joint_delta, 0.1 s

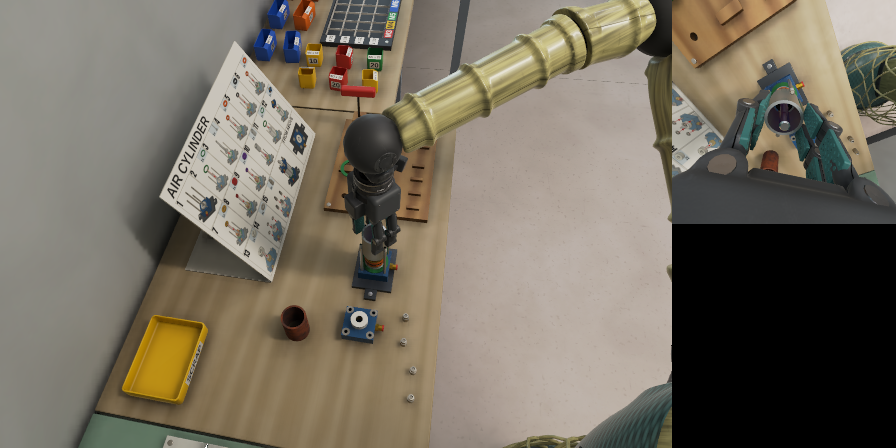R joints 141 41 53 111 -56 -80 -10, 647 -175 142, -1 0 -100, -90 43 1, 45. Torso joints 453. Base. Camera 403 276 921, 33 -46 -83, -86 -51 -7

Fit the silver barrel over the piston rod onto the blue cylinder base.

R495501494506493512503491 B500500500
